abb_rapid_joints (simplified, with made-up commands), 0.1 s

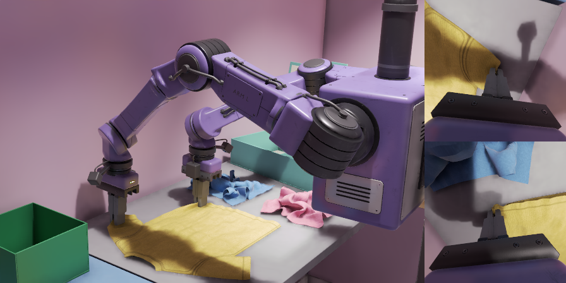R joints 90 18 72 81 -64 -85 -1, 539 -46 17, 3 0 -100, -100 4 -3, 4. L joints 116 -5 5 67 11 -54 -69, 620 181 25, 4 0 -100, 100 -4 4, 4. Torso joints 719. Base. Camera -324 1159 625, 54 -79 -29, -82 -57 2
T_ROB_R: MoveAbsJ [90.4,18.4,71.6,80.6,-63.9,-84.7,-0.9], v10, fine, tool0;
T_ROB_R: g_MoveTo 3.6;
T_ROB_L: MoveAbsJ [115.6,-4.9,4.8,66.8,10.9,-54.3,-69.1], v10, fine, tool0;
T_ROB_L: g_MoveTo 3.8;
Set_torso [719.2];
Set_base [0.0,0.0,0.0];

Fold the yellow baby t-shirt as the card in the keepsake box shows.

T_ROB_R: MoveAbsJ [92.4,20.2,70.6,86.1,-68.0,-82.4,2.7], v300, fine, tool0;
T_ROB_R: g_MoveTo 5.0;
T_ROB_L: MoveAbsJ [123.9,-5.2,4.9,78.1,9.1,-46.5,-70.9], v500, fine, tool0;
T_ROB_L: g_MoveTo 5.0;
Set_base [0.1,0.0,0.0];
